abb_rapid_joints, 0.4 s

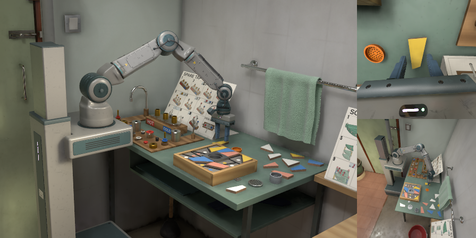R joints 6 57 -29 84 33 47 -53, 600 -241 37, 0 -1 -100, -12 99 -1, 44. Torso joints 507. Base. Camera -771 -1617 717, 60 75 -29, 79 -62 3
MoveAbsJ [5.7,57.3,-28.7,84.2,32.8,47.0,-52.6], vmax, fine, tool0;
g_MoveTo 44.4;
Set_torso [507.4];
Set_base [0.0,0.0,0.0];

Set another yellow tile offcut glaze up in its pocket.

MoveAbsJ [5.9,58.7,-28.3,83.5,33.2,46.2,-52.1], vmax, fine, tool0;
